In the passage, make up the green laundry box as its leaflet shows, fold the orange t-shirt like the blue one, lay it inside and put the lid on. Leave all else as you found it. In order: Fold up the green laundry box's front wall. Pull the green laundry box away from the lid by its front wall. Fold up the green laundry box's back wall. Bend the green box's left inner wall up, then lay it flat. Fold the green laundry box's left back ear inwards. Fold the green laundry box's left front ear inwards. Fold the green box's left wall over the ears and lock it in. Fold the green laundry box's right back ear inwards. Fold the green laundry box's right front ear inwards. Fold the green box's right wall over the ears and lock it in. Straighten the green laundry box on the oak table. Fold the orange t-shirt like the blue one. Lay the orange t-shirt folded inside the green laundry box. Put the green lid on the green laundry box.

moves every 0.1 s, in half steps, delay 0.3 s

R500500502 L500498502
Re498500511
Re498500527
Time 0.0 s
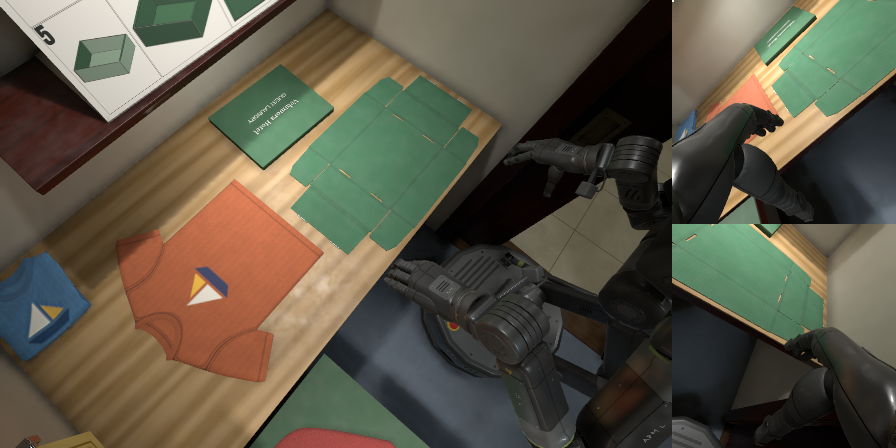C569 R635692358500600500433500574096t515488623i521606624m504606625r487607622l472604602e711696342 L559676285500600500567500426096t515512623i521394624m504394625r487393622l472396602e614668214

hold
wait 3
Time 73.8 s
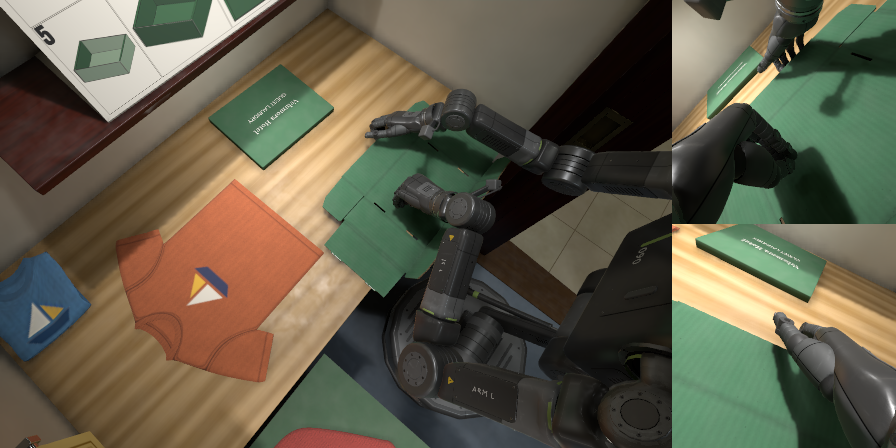C569 R555714389480595476423500564000t564596579i523581605m505584611r486578606l468569591e656684358 L566707347494599508558510419000t514460624i521451625m504449624r487449622l472447609e563684249

L502508498
L502508498t500496499
L502506498
L502506498
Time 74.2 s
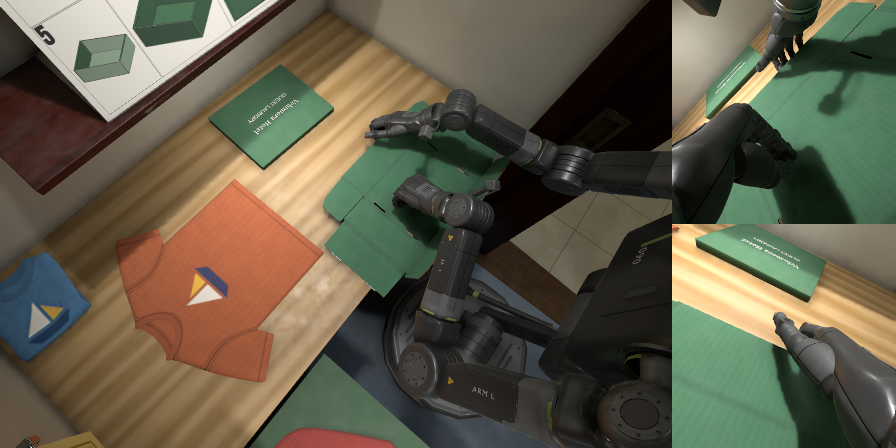C569 R555715389480595476423500564000t564596579i523581605m505584611r486578606l468569591e655684358 L566708347494599508558510419000t514460624i521451625m504449624r487449622l472447609e563684249

L500508498500500502500
L500508498
L502508498
L502510498t502489496i500502499m501502500
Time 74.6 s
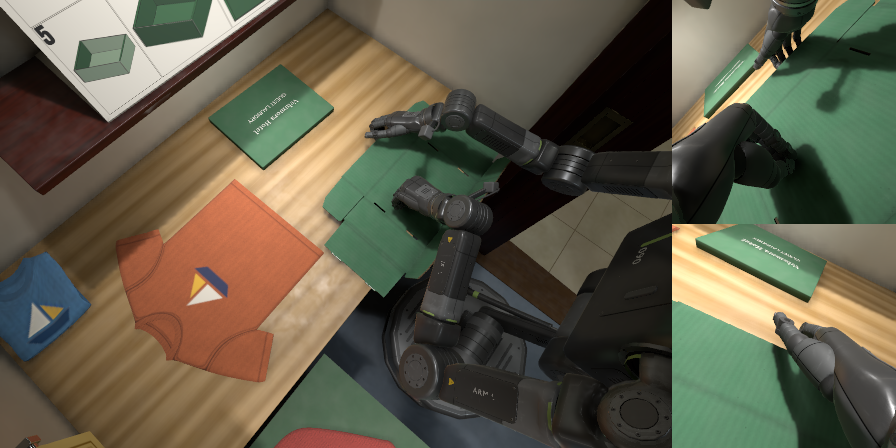C569 R555715389480595476423500564000t564596579i523581605m505584611r486578606l468569591e655684358 L567710347494599509558510419000t513460624i521451625m504449625r487449622l472447609e564684248

L500514498t502482493i500506497m501504499
L500516498t503481492i500507497m501505498
Rl500499499 L498518498t503481492i499506497
Ri501499499 L498520498i498505497
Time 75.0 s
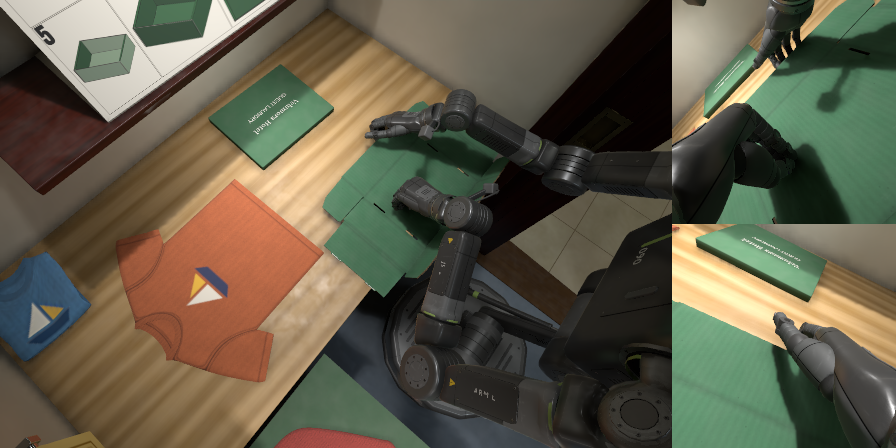C569 R555715388480595476423500564000t564596579i523581605m505584611r486578606l468569591e655684358 L567711347494599509558511419000t513459623i522452625m504450625r487449622l472447609e564684248

L498522500i498505497m500504498
Ri501498499 L498524498t504482493
Rl501499500 L498526498
Lt505482493
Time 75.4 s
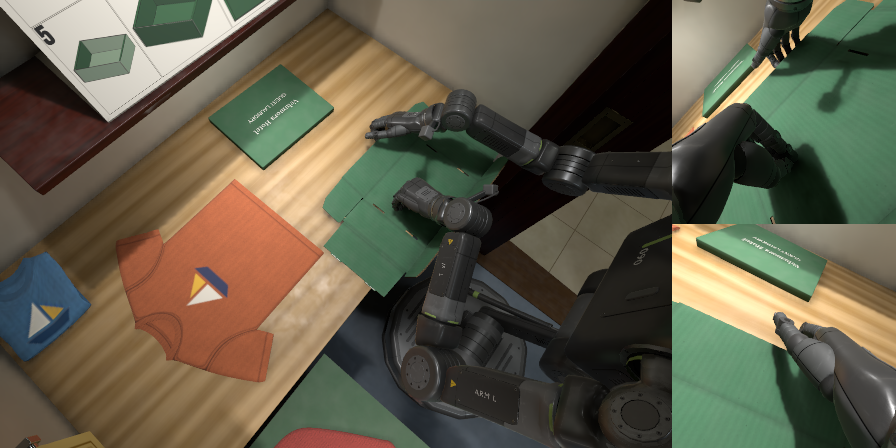C569 R555715388480595476423500564000t564596579i523581605m505584611r486578606l468569591e655684358 L567712347494599509558511419000t512457623i522454624m505450625r487449622l472447609e564685248

L496524499498500500500t505481494i498506497
Ri500499499
L496524499t505482493
Lt504493498i500500499m500503499
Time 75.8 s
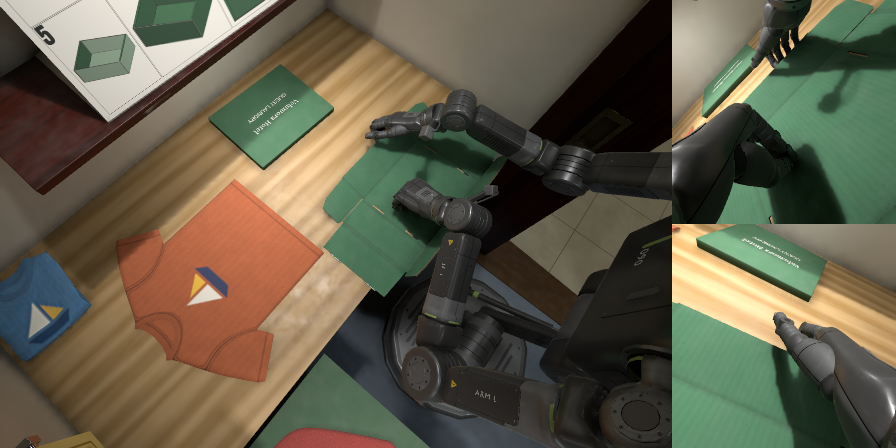C569 R555715388480595476423500564000t564596579i524580605m505584611r486578606l469568591e655684358 L567712347494599509557511419000t512457623i522454624m504449625r487449622l472447609e565685248

Ri499499500
Rl500500499
L495528497
hold
L495530497
Rl500499500
Ri501499499
hold
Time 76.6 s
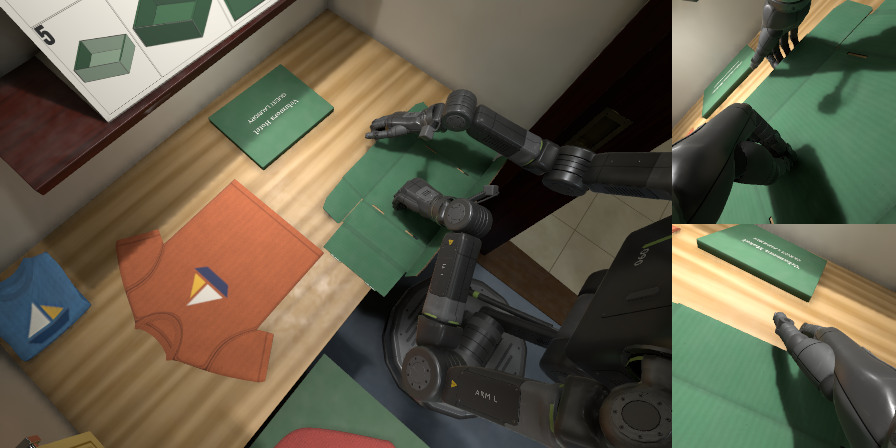C569 R555714388480595476423500564000t564596579i523580605m505584611r486578606l468569591e655684358 L567712347493599510557512419000t511456624i521453624m504448626r487449622l472447609e565685248

Rl500499500
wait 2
R502494500
R506488497502498502500
R509482494
R511480492l500499499
R512480490
R512480490
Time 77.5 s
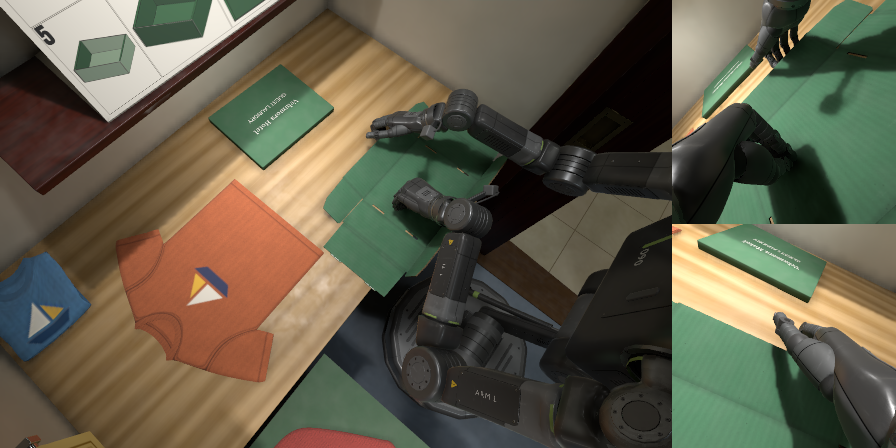C569 R555713388480595476423500564000t564596579i523581605m505584611r486578606l468569592e656684358 L567712347493599510557512419000t511457624i521453624m504448626r487449622l472447609e565685248

R512480490
R514482489i499499500
R516484487l500497498
R516486487i500501500
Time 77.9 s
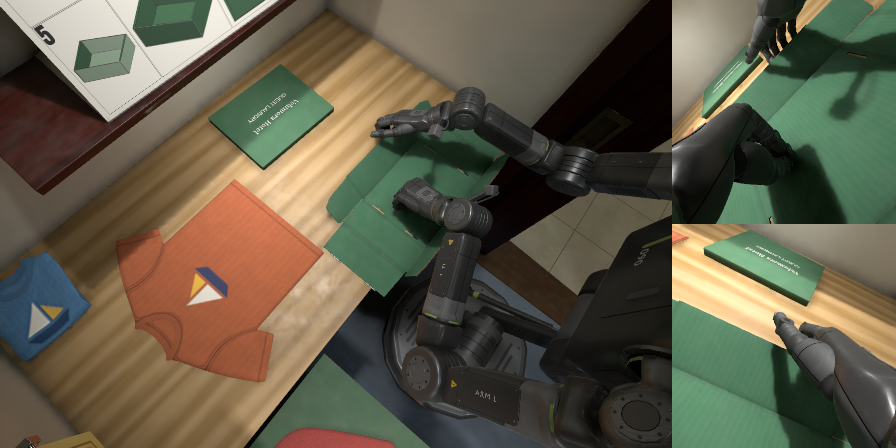C569 R558709386480595476422499563000t564596579i523580604m505584611r486578606l468570592e658684358 L567712347493599510557512419000t511457624i521453624m504448626r487449622l472447609e565685248

R518488487l501497498
R518490487i500501501l501497499
R520492484
R520496484l500496499
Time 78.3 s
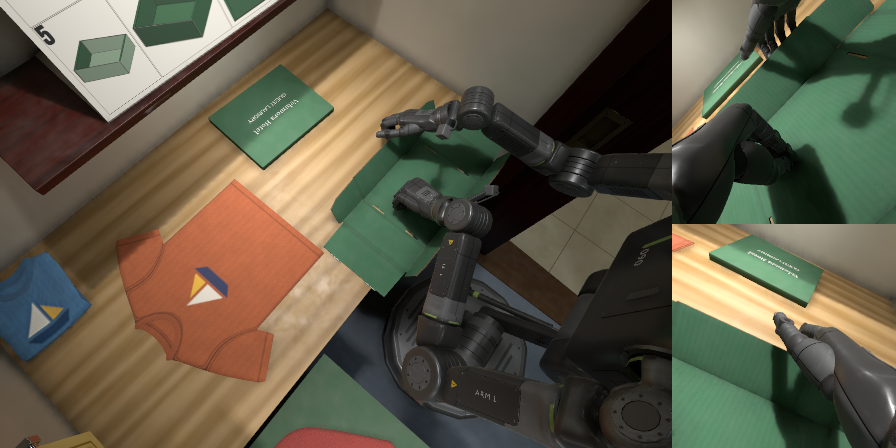C569 R561706383479595476422499563000t564596579i523579604m505584611r486578606l468570591e661685358 L567712347493599510557512419000t511456624i521453624m504448626r487449622l472447609e565685248

R520498484
R520500484
R520504484
R520506484500502498500l501497499
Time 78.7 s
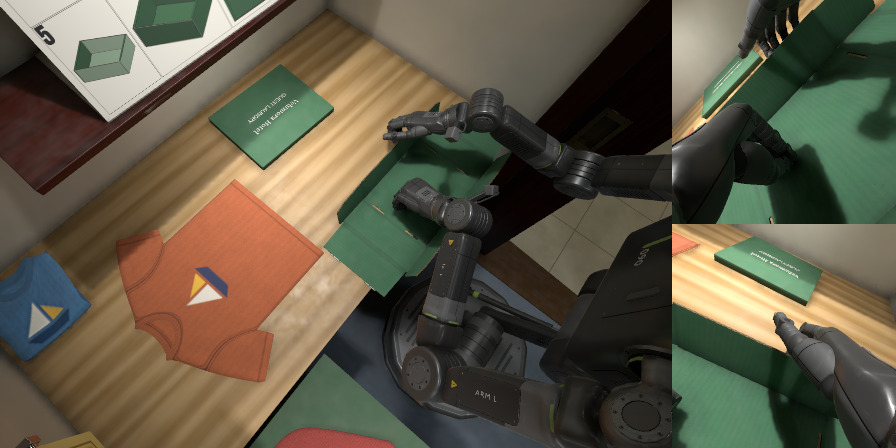C569 R564704380479595476422499563000t564596579i523581605m505584611r486578606l468569591e664686357 L567712347493599510557512419000t511456624i521453624m504448626r487449622l472447609e565685248

R520508484
R520510484
R520512484
R520516484
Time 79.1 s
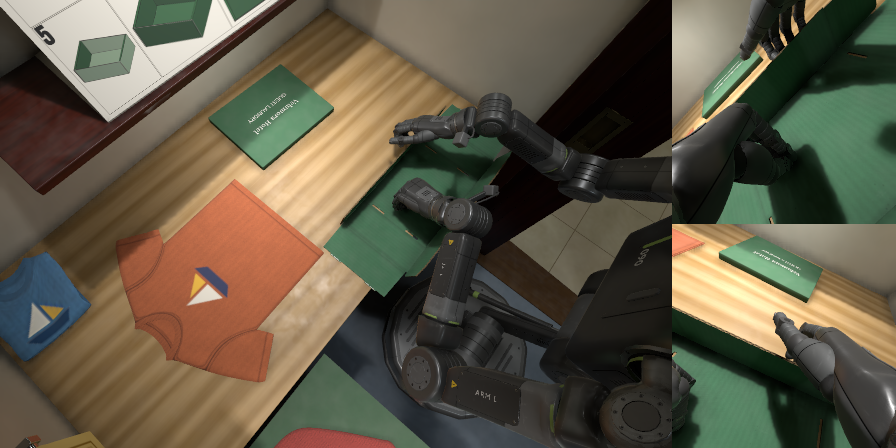C569 R568704377479595477422499563000t564596579i523581605m505584611r486578606l468569591e667688355 L567712347493599510557512419000t511456624i521453625m504448626r487449622l472447609e565685248

R518518485
R516520487
Rl499496499
R503510495
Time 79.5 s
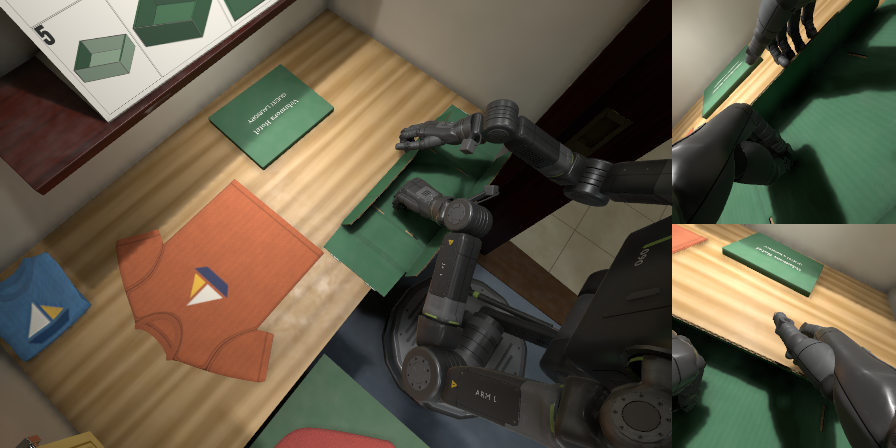C569 R572705374479595477422499563000t564596579i523581605m505584611r486578606l469569591e671689353 L567712347493599510557512419000t511456624i521453625m504448626r487449622l472447609e565685248

hold
hold
hold
R502508500l500498500
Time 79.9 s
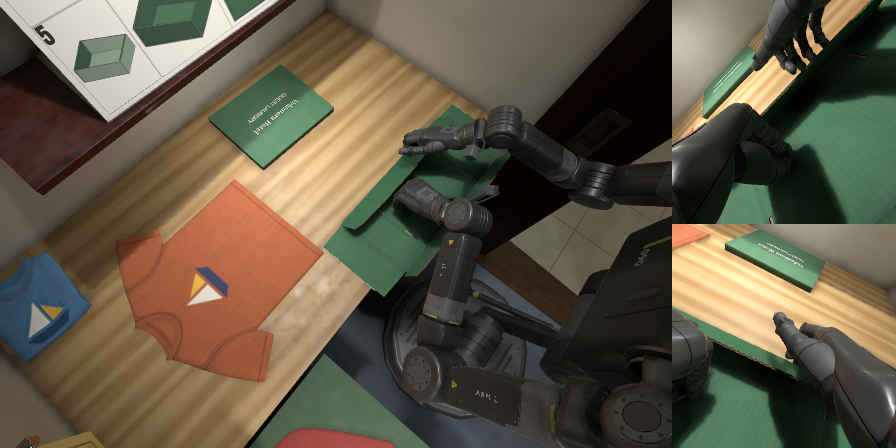C569 R574707373480595477423499563000t564596579i523581605m505584611r486578606l469568591e674690352 L567712347493599510557512419000t511456624i521453625m504448626r487449622l472447609e565685248

R504510497498502498500
R504514497
R504514497497502496500l499499500
R505516495
